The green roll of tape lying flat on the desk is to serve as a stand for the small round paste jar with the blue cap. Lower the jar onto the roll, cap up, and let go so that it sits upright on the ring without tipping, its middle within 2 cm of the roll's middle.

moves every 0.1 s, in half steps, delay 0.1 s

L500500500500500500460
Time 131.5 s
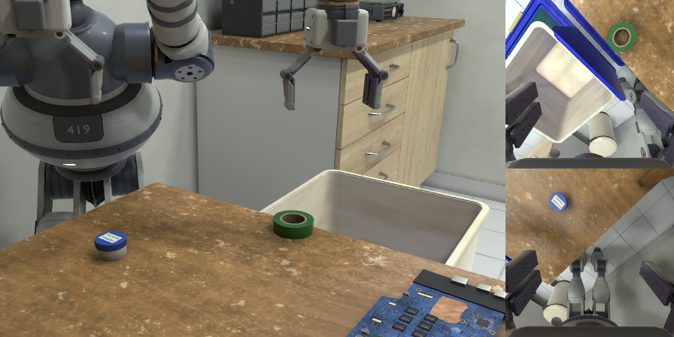C520 R430547433500600500402500481120e365499451 L530553459500600500402500481120e465496475

L494506491502498501460
L483514478502496501460
L466526460504494500500
L450534444506492502500
L433538434506490502460
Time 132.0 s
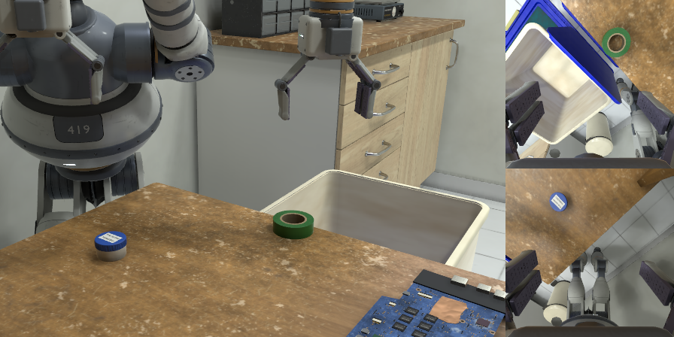C520 R430547433500600500402500481120e365499451 L525557452500600503403500477096e461499472

L422536429505490503476e460520491
L411534431505490503500e469492511
L406530435505490503500e479472525
L401526439505490503500e486470526
L397522442505490503500e490478520
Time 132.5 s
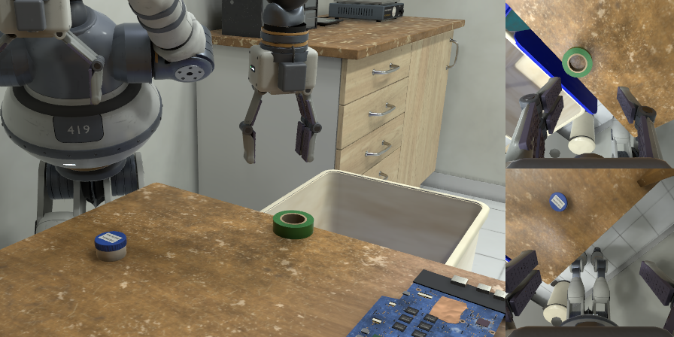C520 R430547433500600500402500481120e365499451 L502566435497600509405500468072e454499474

L395522445505490503500e494486513
L393520448505490503500e495492508
L393520453504488505500e495498504
L390520456504488505500e497502498
L390522461504490505500e497506493
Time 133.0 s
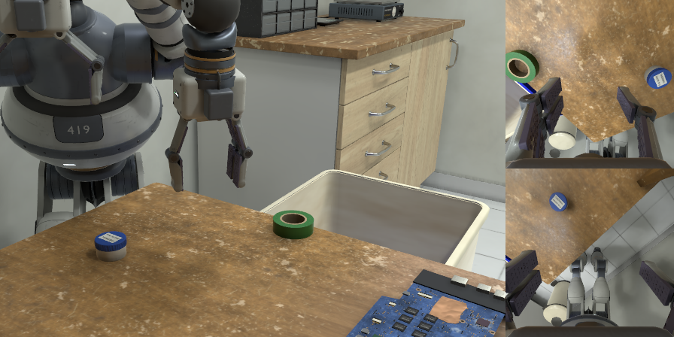C520 R430547433500600500402500481120e365499451 L476571424495599513408500460072e451498475

L389524465504490505500e499510490
L395528471506490506500e500516488
L405530477507490504500e501520487
L426526486505492503500e503516488
L448524493502492504500e505510492
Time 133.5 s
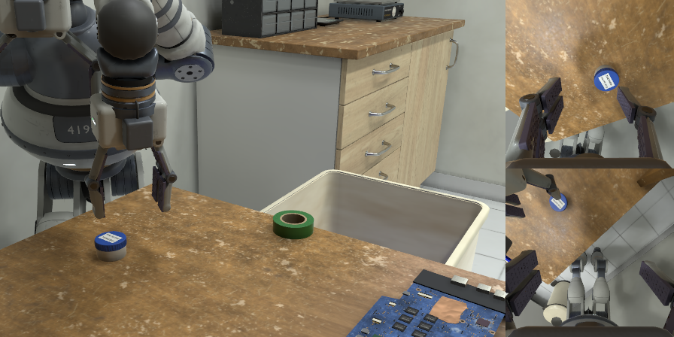C520 R429547433500600500402500480119e365499451 L455578418491598518412501453072e451502473

L469516497501494503500e506504494
hold
L496502500498498499500
L500500500
hold
L500506500
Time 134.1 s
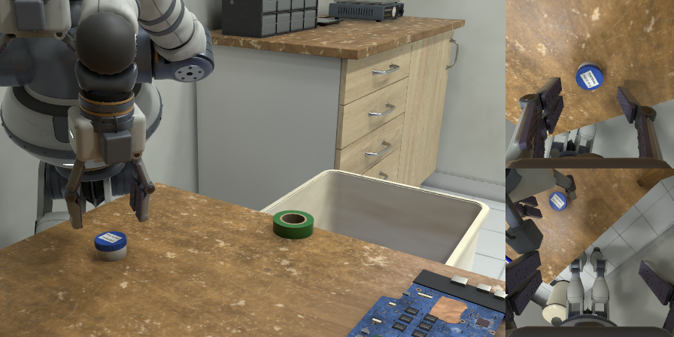C520 R429547433500600500402500480119e365499451 L452579418489597519413500451072e452503471

L502524501e503500499
L502544501e510504495
L502552501e514506493
L501546498495500497464e513504494
L503526499e514500497
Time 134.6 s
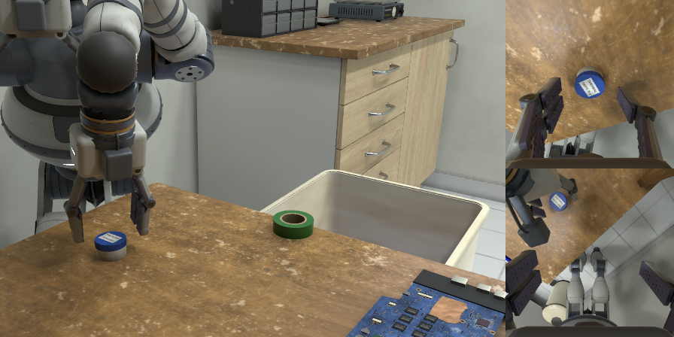C520 R430547433500600500402500480120e365499451 L452587418489598519413500451072e455505470

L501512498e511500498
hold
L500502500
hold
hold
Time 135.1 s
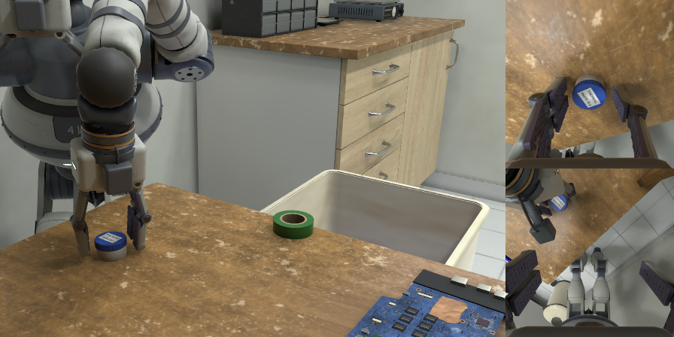C520 R430547433500600500402500481120e365499451 L452589418490598518413500451040e456505469

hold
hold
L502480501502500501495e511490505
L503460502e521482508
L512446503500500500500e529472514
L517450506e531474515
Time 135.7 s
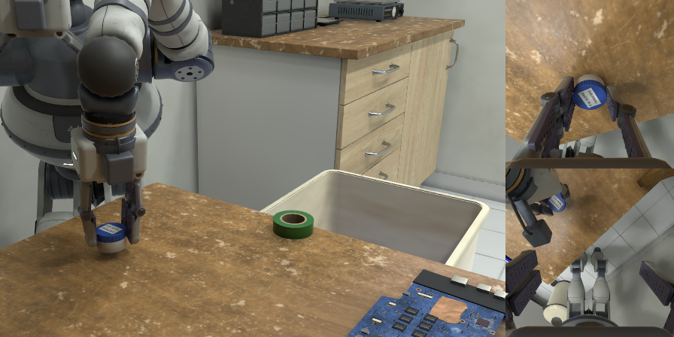C520 R430547433500600500402500481120e365499451 L453584419490598518413500451041e459502471

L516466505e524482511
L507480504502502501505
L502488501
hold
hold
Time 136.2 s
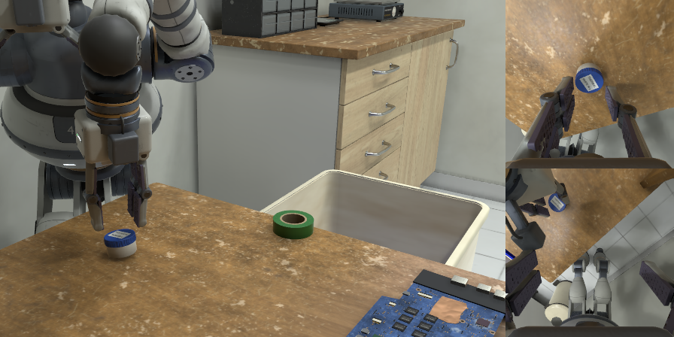C520 R430545434503600500402503480120e364499451 L454580419492598518413502451042e461500472

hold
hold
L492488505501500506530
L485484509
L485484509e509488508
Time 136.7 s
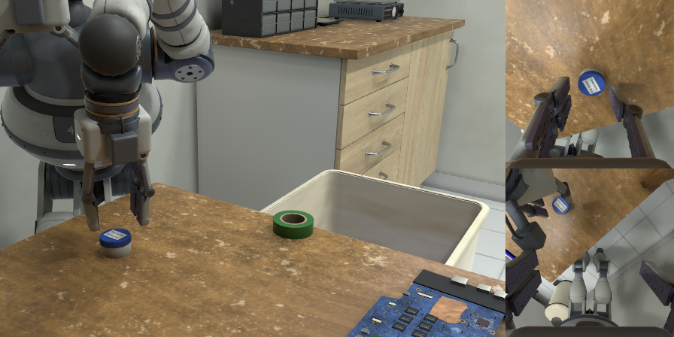C520 R430545434503600500402503479120e364499451 L453580420492598519413502450072e461500472

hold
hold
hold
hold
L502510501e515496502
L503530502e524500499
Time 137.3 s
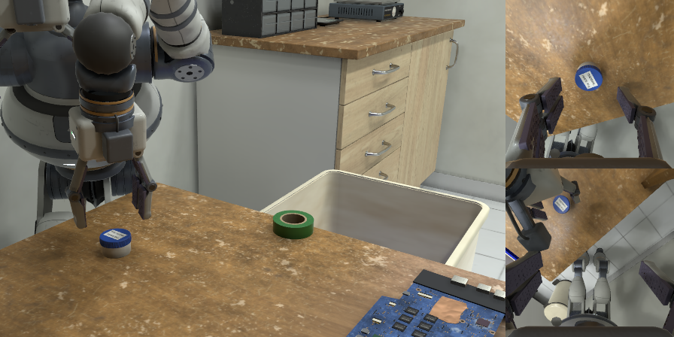C520 R430545434503600500402503478119e364499451 L452580420492598520413503450072e462500472

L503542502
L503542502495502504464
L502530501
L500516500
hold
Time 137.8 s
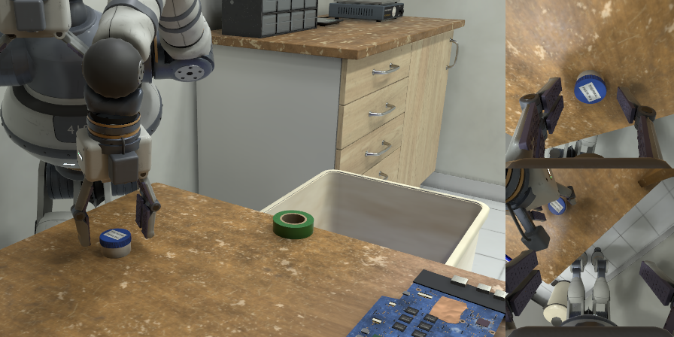C520 R430547433500600500402500481120e365499451 L453588421490598518413500451072e465501471

hold
hold
hold
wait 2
L502480501
L503462502
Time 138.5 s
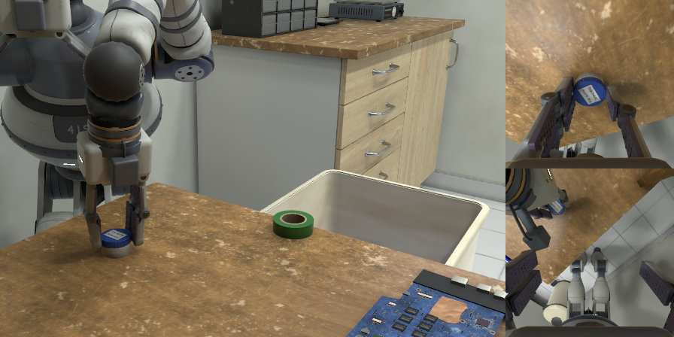C520 R430547433500600500402500481120e365499451 L453587421490598518413500451041e465501471

L512446503
L518450505
L516462505
hold
hold
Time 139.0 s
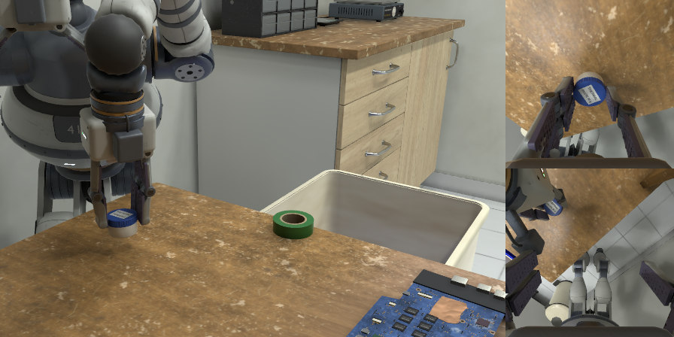C520 R430544434504600499402504480120e364499451 L456580421493598517413503450041e464497474

hold
L512500489
L527514479
L554514482502502508500
L577506495
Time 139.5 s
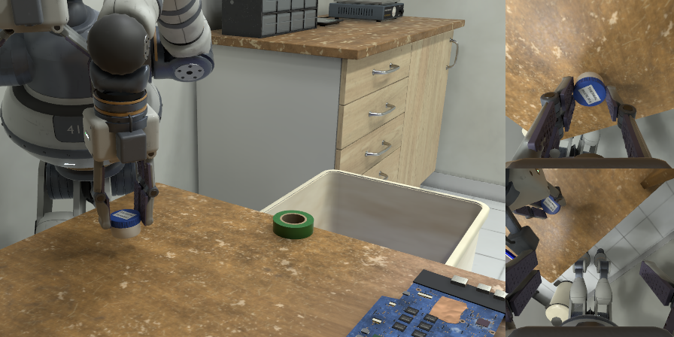C520 R429546433502600500402502480120e364499451 L459581419490598518413500451041e469500471

L594492513
L603484525
L607480533
L607478540
L604476545
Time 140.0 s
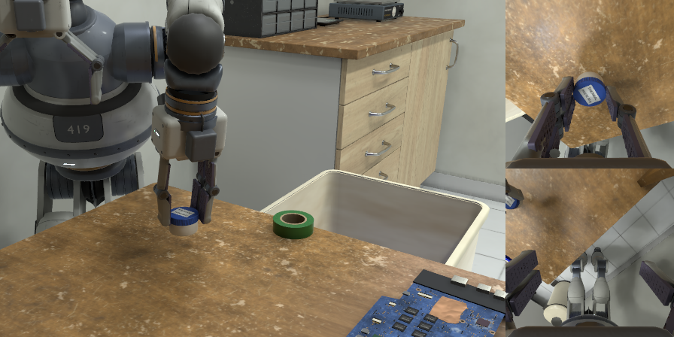C520 R430547433500600500402500481120e365499451 L484578424489598518413499451041e482496476

L606474549
L606480549
L605488548
L593506543
L579524536
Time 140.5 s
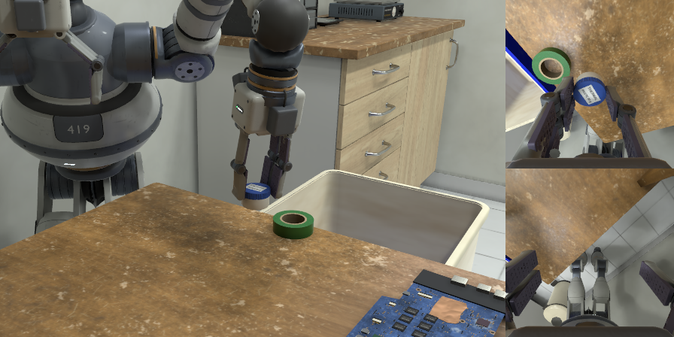C520 R430547433500600500402500481120e365499451 L506574435489598518413499451041e495493485

L551538523
L530542512
L511534505
L504522500
L500510500
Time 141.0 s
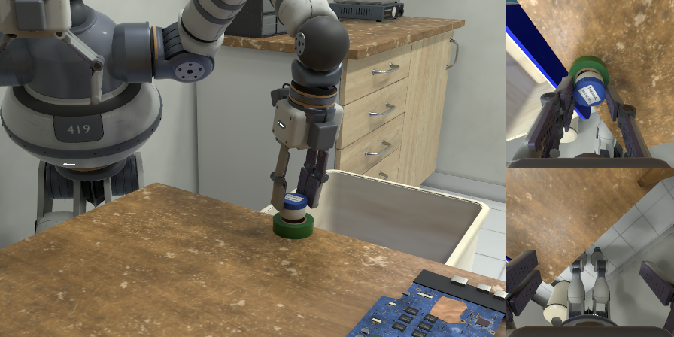C520 R430547433500600500402500481120e365499451 L516583439490598518413500451041e499496485

L500504500
hold
hold
L500502500500500500521
hold
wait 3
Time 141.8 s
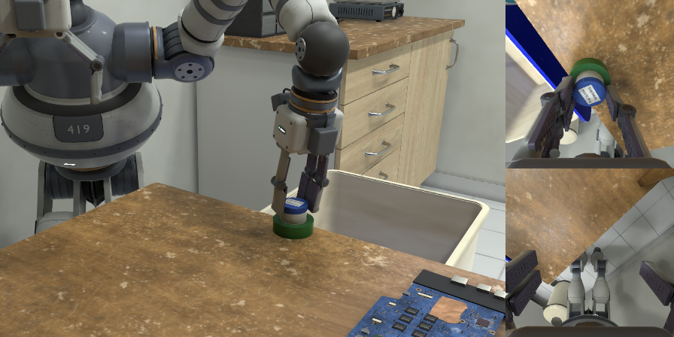C520 R430547433500600500402500481120e365499451 L516583439490598518413500451045e499496484

hold
hold
hold
L500486500500500500528
L500464500
L500434500e482478513
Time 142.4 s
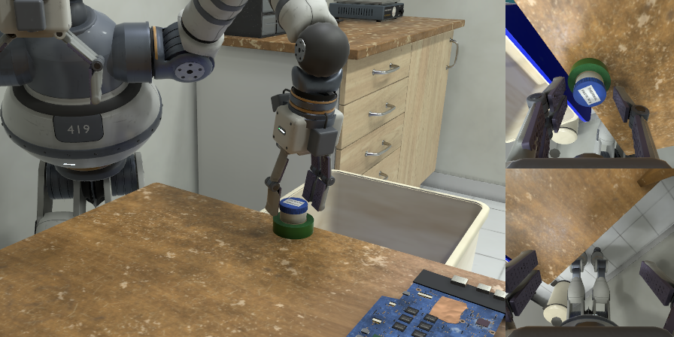C520 R430547433500600500402500481120e365499451 L516582439490598518413500451062e499495485

L501410503e433470493
L500402500e409474480
L498408496e417484478
L498434496e450496485
L500468500
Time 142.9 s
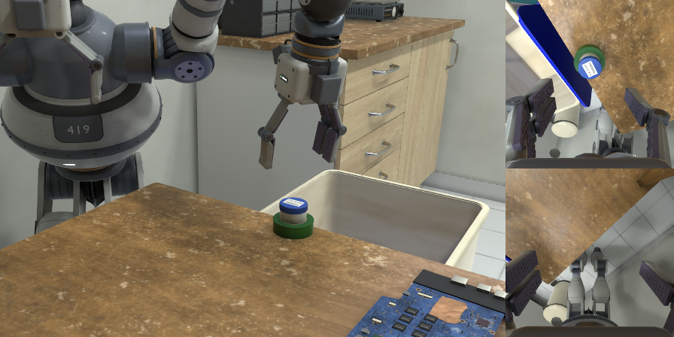C520 R429547433500600500402500481120e365499451 L516562439490598517413500451090e484490483

L500490500
hold
hold
hold
hold
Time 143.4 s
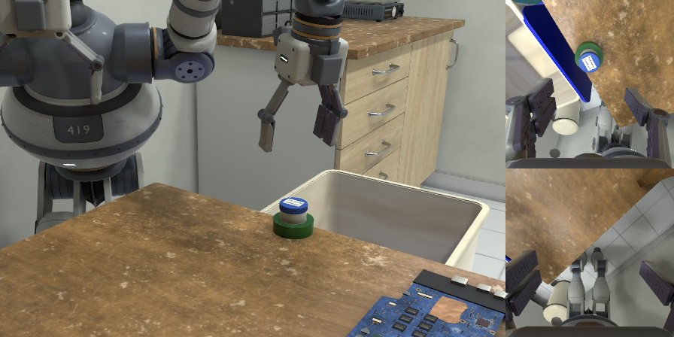C520 R430547433500600500402500481120e365499451 L516559439490598518413500451090e483490483

hold
hold
hold
hold
hold
